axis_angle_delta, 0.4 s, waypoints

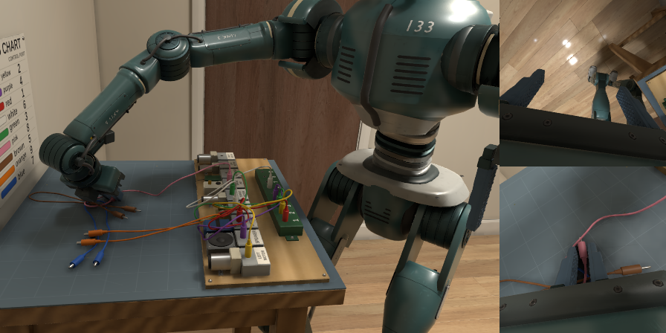R 446 -422 17, -61 -35 -71, -50 87 0, 17. L 379 334 227, 0 0 -100, 0 -100 0, 110. Base. Camera 862 368 444, -68 -63 -37, -69 72 5

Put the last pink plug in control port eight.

right position: 0.0 0.0 -0.1; rotation: 0.86 0.25 0.44 0.1; gripper: 0.0
left position: 0.0 0.0 0.0
base: 0.0 0.0 0.0
